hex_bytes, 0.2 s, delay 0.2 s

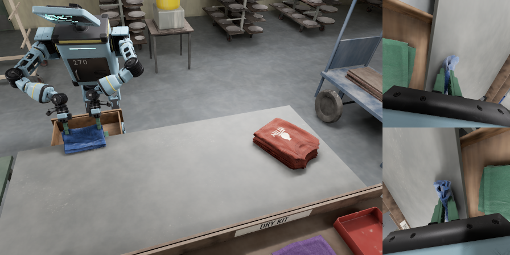R -740 1112 1197, 16 84 -52, -25 54 80, 9. L -556 1113 1251, 15 84 -52, 24 -54 -81, 9. Base. Camera 2004, 2 66 75, 100 -3 0

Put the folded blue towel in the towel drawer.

7F98CF82F80D7F5808F3680272C8267F080E805F54800800800
